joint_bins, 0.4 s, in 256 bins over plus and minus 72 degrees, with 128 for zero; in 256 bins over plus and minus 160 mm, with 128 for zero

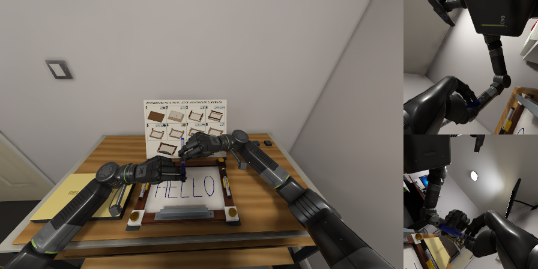R joints 56 28 -42 83 143 -69 -95, 473 -1 195, -1 89 -45, -39 41 82, 6, tips 15 36 124, 24 57 125, 7 57 125, -10 43 56, -22 42 51. L joints 41 35 -38 101 141 -59 -104, 416 11 167, 14 -91 -38, 44 40 -80, 9, tips 15 -32 125, 23 -56 126, 6 -56 125, -10 -43 56, -22 -42 51. Torso joints 230. Base. Head -8 30. Camera 134 -12 534, 80 -12 -58, -14 -99 1

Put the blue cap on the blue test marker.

128 128 128 128 128 128 128 0 128 128 128 128 128 128 128 128 128 128 128 128 128 128 128 132 126 128 124 128 126 129 0 128 128 128 128 128 128 128 128 128 128 128 128 128 128 128 128 128 128 128 128 128
